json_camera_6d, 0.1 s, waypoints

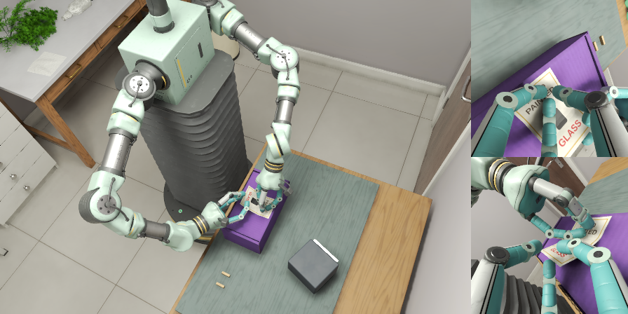R 22 141 1296, 81 -46 36, 12 73 67, 24, tips 0 -20 147, 17 10 147, -18 10 147. L 98 167 1307, -15 87 46, -44 36 -82, 9, tips 0 13 146, 11 -6 146, -11 -6 147. Base. Camera 1314, -10 -54 -83
{"right": {"position": [0.022, 0.141, 1.296], "rotation": [0.572, 0.497, -0.652, 0.121, 0.735, 0.667], "gripper": 0.024, "thumb": [0.000, -0.020, 0.147], "index": [0.017, 0.010, 0.147], "middle": [-0.018, 0.010, 0.147]}, "left": {"position": [0.098, 0.167, 1.307], "rotation": [0.887, 0.328, -0.325, -0.436, 0.363, -0.824], "gripper": 0.009, "thumb": [0.000, 0.013, 0.146], "index": [0.011, -0.006, 0.146], "middle": [-0.011, -0.006, 0.147]}, "base": [0.000, 0.000, 0.000]}

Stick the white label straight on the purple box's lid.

{"right": {"position": [0.001, 0.133, 1.304], "rotation": [0.572, 0.498, -0.651, 0.120, 0.735, 0.668], "gripper": 0.025, "thumb": [0.000, -0.020, 0.147], "index": [0.017, 0.010, 0.147], "middle": [-0.018, 0.010, 0.147]}, "left": {"position": [0.100, 0.169, 1.311], "rotation": [0.889, 0.328, -0.320, -0.432, 0.366, -0.824], "gripper": 0.024, "thumb": [0.000, 0.013, 0.146], "index": [0.019, -0.016, 0.151], "middle": [-0.018, -0.013, 0.150]}, "base": [0.000, 0.001, 0.000]}
